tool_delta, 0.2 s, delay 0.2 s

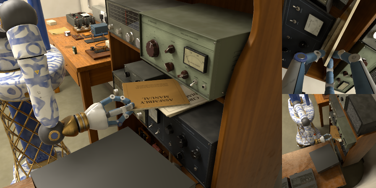R -54 449 696, 86 0 51, 1 -100 0, 17, tips 0 -19 146, 12 9 145, -11 9 146. Camera 608, -2 50 87, 100 3 0

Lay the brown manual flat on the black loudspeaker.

R534500528500477500515t500495501i508503502m490503501
